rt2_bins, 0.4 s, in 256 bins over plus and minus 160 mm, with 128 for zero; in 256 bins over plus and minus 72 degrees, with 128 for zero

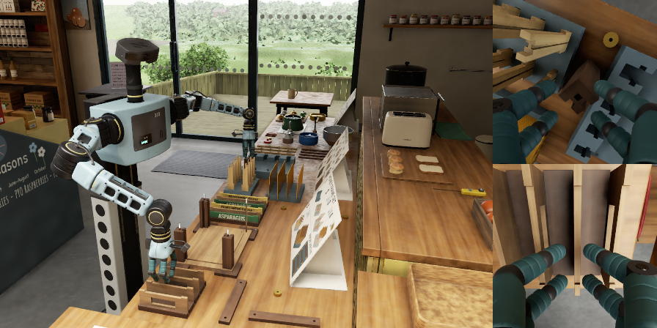R 476 -381 876, 0 0 -100, 26 -97 0, 16, tips 19 -16 131, 19 16 131, -19 16 131, -19 -16 131. L 213 641 925, 10 -18 -98, -58 79 -21, 36, tips 19 26 131, 19 -26 131, -19 -26 131, -19 25 131. Base. Camera 1259 -1248 1676, -46 82 -35, 87 49 0

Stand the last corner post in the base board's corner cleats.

0 128 128 128 128 128 128 217 128 128 128 128 128 128 128 128 128 128 128 128 128 128 109 128 128 129 172 128 128 128 128 128 128 128 128 128 128 128 128 128 128 128
